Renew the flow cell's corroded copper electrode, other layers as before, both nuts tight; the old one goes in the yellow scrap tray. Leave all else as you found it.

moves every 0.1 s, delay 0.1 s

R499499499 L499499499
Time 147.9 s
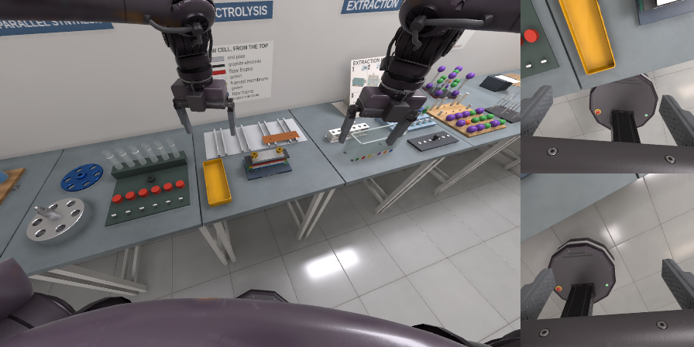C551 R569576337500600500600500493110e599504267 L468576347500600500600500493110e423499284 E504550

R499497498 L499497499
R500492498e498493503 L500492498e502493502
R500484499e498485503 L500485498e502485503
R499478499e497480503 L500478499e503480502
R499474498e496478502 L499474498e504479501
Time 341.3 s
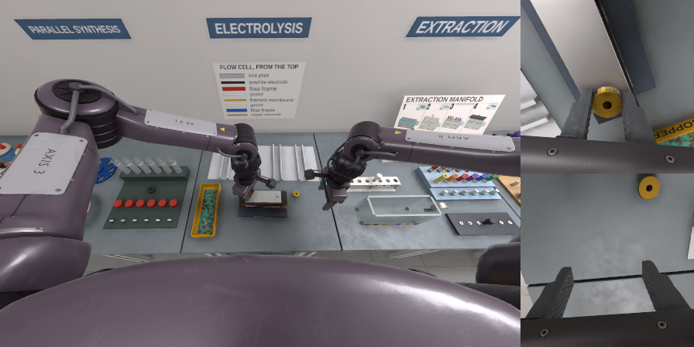C558 R559649315500600500500500600070e616550281 L490656322500600500443500418029e427551308 E500557

L499499499500554500500
L499499499500554500500
L499499499500554500500e511482500
L499499499500554500500
L499499499500554500500
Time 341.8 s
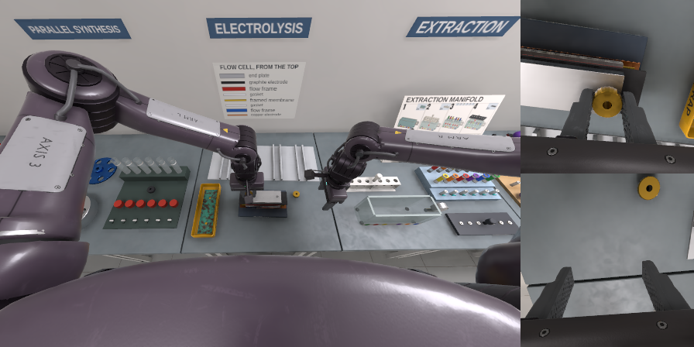C558 R559649315500600500500500600070e616550281 L490656322500600500402500518029e433539308 E500557

L499499499500554500500e507492500
L499499499500554500500e503497500
L499499499500554500500e502499500
L499499499500554500500e500501500
L499499499500554500500e502499500
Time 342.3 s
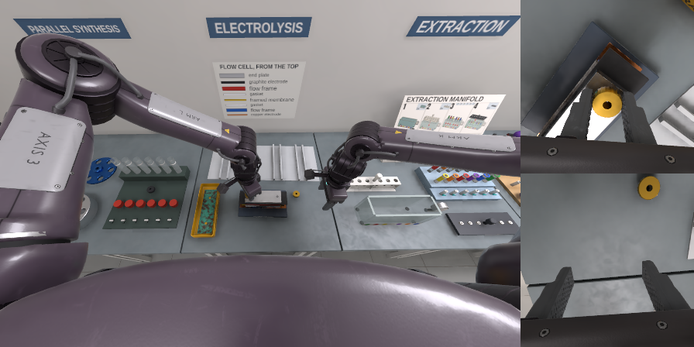C558 R559649315500600500500500600070e616550281 L490656322500600500456500590029e435537308 E500557

L499499499500554500500e501502501
L499499499500554500500e500502501
L499499499500554500500e502499500
L499499499500554500500e500502500
L499499499500553500500
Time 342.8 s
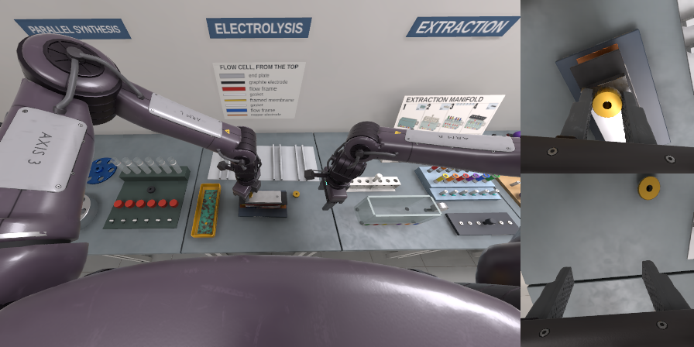C558 R559649315500600500500500600070e616550281 L490656322500600500555500584029e435537308 E500557

L499499499500536500500
hold
L499499499500502500500
hold
L499499499500500500510
L499499499500500500508
hold
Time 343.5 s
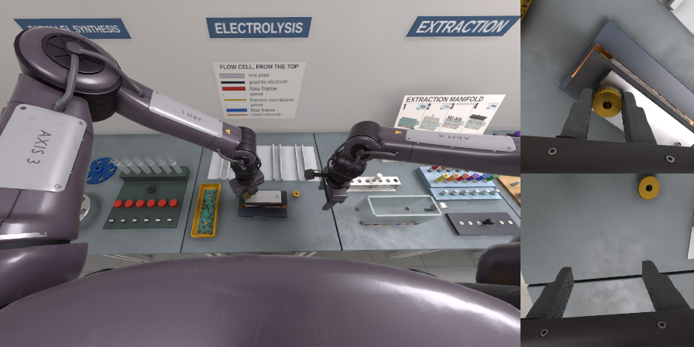C558 R559649315500600500500500600070e616550281 L490656322500600500584500554029e437535308 E500557

hold
hold
hold
L499500499500498500500
L499500499500481500500
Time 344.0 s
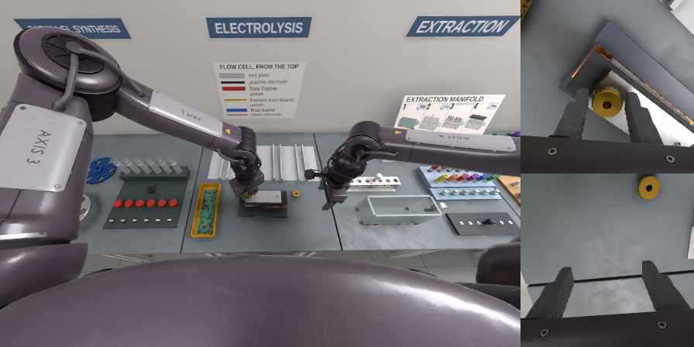C558 R559649315500600500500500600070e616550281 L490656322500600500584500554037e437535308 E500557

L499499499500460500500
L498499499500449500500
L498500499500447500500
L499500499500446500500
L499499499500446500500
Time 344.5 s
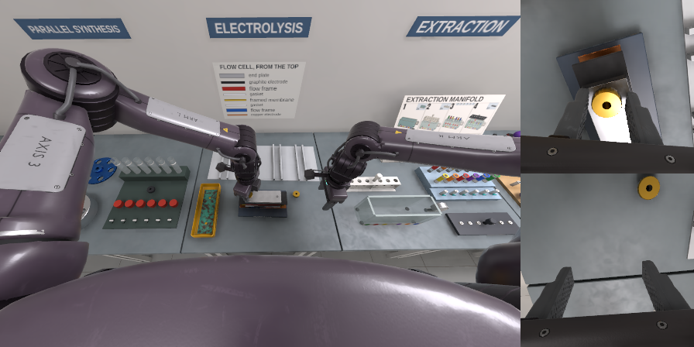C558 R559649315500600500500500600070e616550281 L490656322500600500528500596037e432542308 E500557

L499499499500446500500
L499500499500446500500
L499500499500446500500
L499499499501446500500
L499499498500446501500e497511499
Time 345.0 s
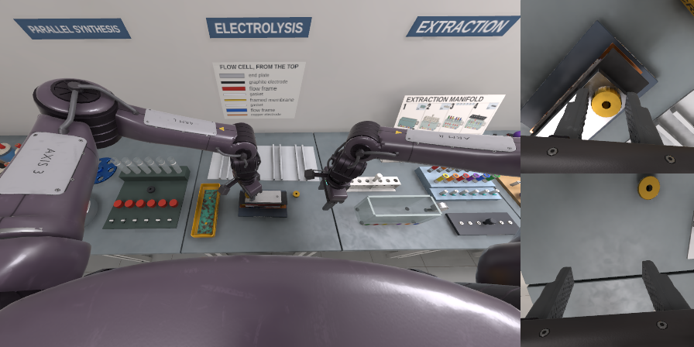C558 R559649315500600500500500600070e616550280 L490656322500600500432501573037e426551308 E500557

L500500498500446500500
L500499499500446500500
L499499499500446500500
L499500499500446500500
L499500499500446500500e502503500
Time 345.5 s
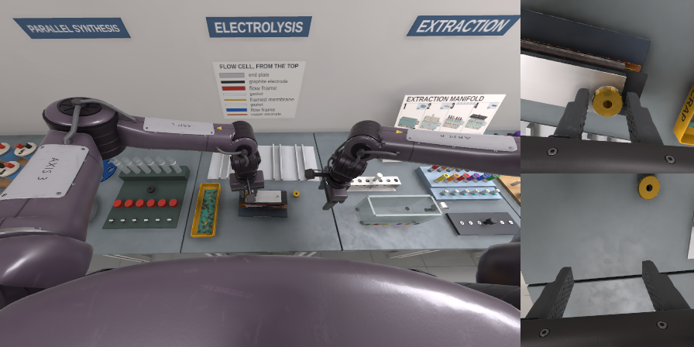C558 R559649315500600500500500600070e616550280 L490655322500600500402500478037e423558307 E500557

L498500499500447500500e503497501
L499499499500446500500e503497501
L499500498500446500500
L500499499500446500500e501503500
L499500499500446500500e503499501
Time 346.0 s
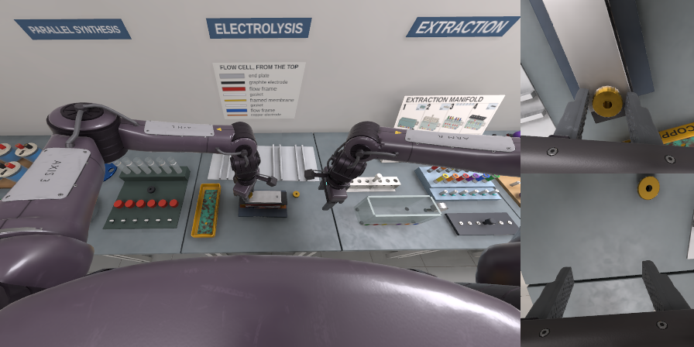C558 R559649315500600500500500600070e616550281 L490656322500600500469500405037e423561306 E500557

L499499499500446500500
L499499499500446500500e503499501
L499499499500446500500
L499499499500446500500e502497501
L498500498500447500500
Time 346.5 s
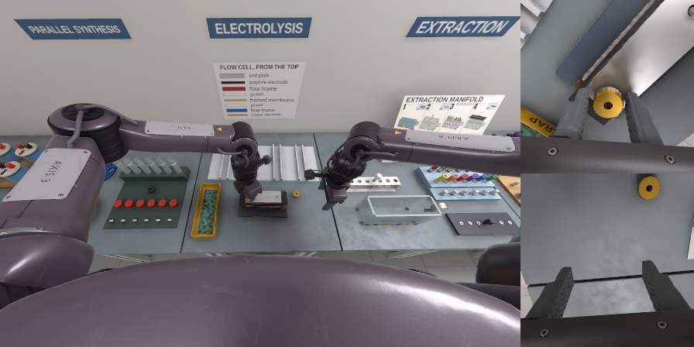C558 R559649315500600500500500600070e616550281 L490656322500600500566500425037e423561306 E500557

L499499499500465500500
L499500499500487500500
hold
L499499499500500500500
L499499499500500500463
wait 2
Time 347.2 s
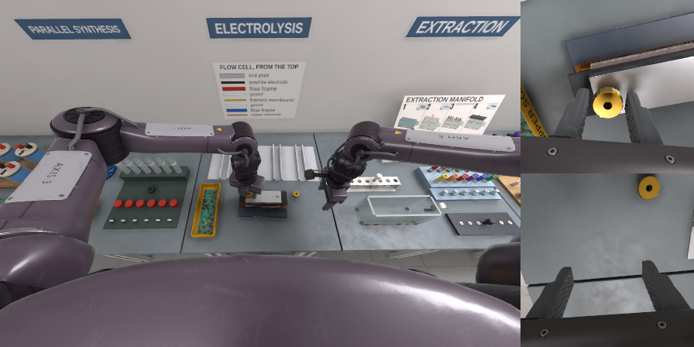C558 R559649315500600500500500600070e616550281 L490656322500600500595500468037e423562306 E500557

hold
hold
hold
L499499499500501500500e502497501
L499499499500519500500e503492502
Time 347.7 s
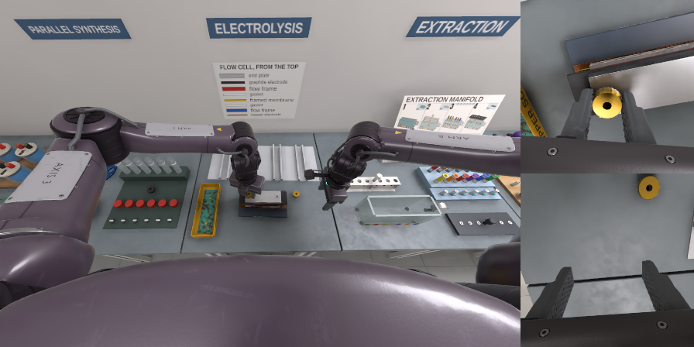C558 R559649315500600500500500600070e616550281 L490656322500600500595500468029e423561306 E500557

L499499499500541500500
L499499499500551500500
L499499499500553500500e506486503
L498499499500554500500
L498499499500554500500
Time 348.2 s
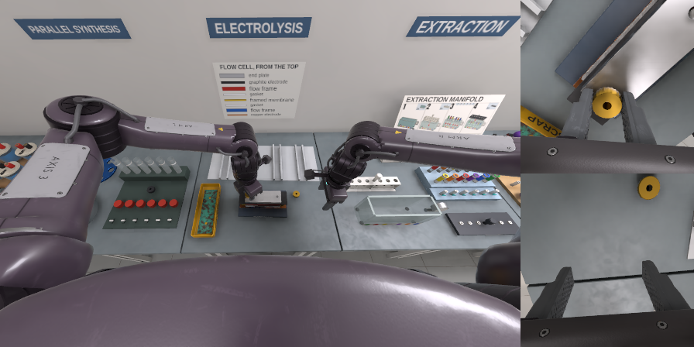C558 R559649315500600500500500600070e616550281 L490656322500600500551500414029e425556307 E500557

L498499499500554500500e508485502
L498499499500554500500
L498499499500554500500
L498499500500554500500e508485501
L498499500500554500500
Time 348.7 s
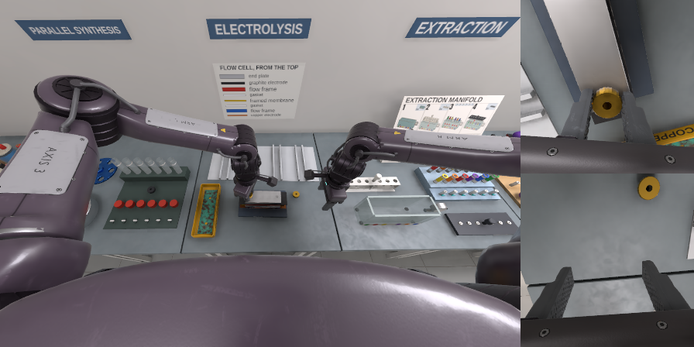C558 R559650315500600500500500600070e616550281 L490656322500600500443500418029e429547308 E500557

L498499500500554500500
L498499500501554500500e513482500
L499499500501554500500
L499499500500554500500
L499499500500554500500e506494500
